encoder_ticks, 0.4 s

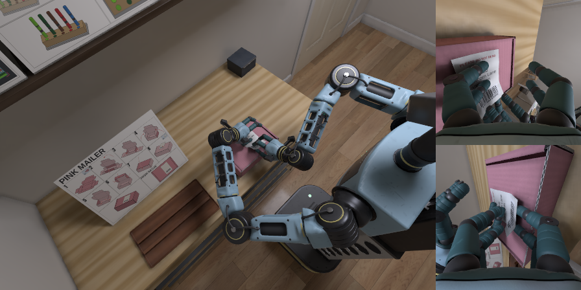R joints 97 -10 -109 103 44 -93 -61, 434 112 897, 79 0 -61, -61 0 -79, 19, tips 19 -17 131, 19 19 133, -19 17 131, -19 -16 131. L joints 51 45 -48 94 104 -73 123, 501 90 913, -1 -77 -64, -1 -64 77, 63, tips 18 40 131, 19 -39 131, -19 -41 131, -19 40 131. Torso joints 629. Base. Camera 182 485 1774, 38 -25 -89, -67 -73 -8
3147,1937,809,3219,2554,989,1358,19,19,-17,131,19,19,133,-19,17,131,-19,-16,131,2632,2556,1500,3113,3236,1214,3452,63,18,40,131,19,-39,131,-19,-41,131,-19,40,131,629,0,0,2048

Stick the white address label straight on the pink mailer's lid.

3153,1930,835,3266,2594,954,1382,16,19,-17,131,19,15,130,-19,16,131,-19,-17,131,2624,2551,1497,3099,3235,1216,3437,87,18,40,131,19,-63,128,-19,-68,126,-19,40,131,629,0,0,2048
